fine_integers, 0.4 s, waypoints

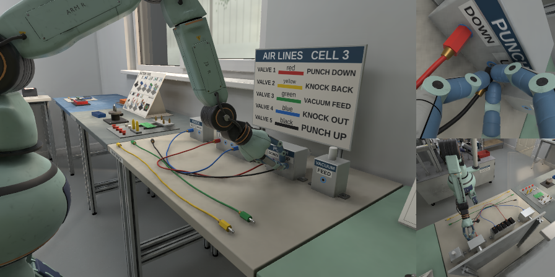R 609 -192 52, 76 -19 -62, 16 -87 46, 7, tips 0 -3 143, 13 7 146, -7 15 149. Base. Camera -2 -705 349, 55 79 -28, 82 -57 0
60948,-19180,5165,24956,4864,11079,738,0,-347,14336,1332,731,14623,-732,1470,14873,0,0,0

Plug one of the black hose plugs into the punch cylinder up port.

61400,-19218,5219,24923,4864,11117,0,0,-1345,14434,1324,722,14627,-1137,1669,14874,-2,1,-1
